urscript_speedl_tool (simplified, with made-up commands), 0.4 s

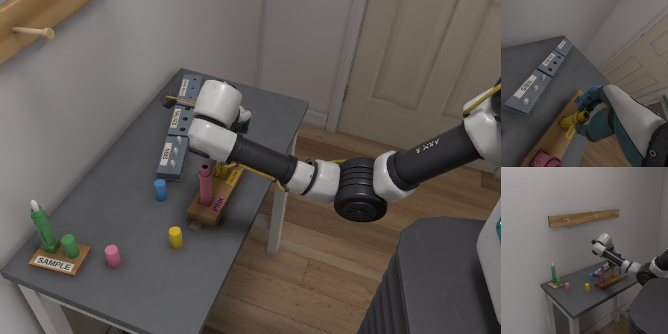R -25 709 774, 0 100 0, 20 0 98, 20, tips 15 28 125, 24 64 125, 6 62 125, -10 43 56, -22 42 51. Base. Camera 833, 4 71 71, 100 -5 0

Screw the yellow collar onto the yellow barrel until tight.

speedl(in_tool([-0.001, -0.001, 0.000, 0.00, 0.00, 0.00]), a=5)
rq_move(175)
set_thumb([-0.003, -0.037, 0.004])
set_index([0.002, 0.027, 0.003])
set_middle([0.002, 0.037, 0.008])
set_ring([0.000, 0.000, 0.003])
set_little([0.000, 0.000, 0.000])
set_base([0.000, 0.000, 0.000])
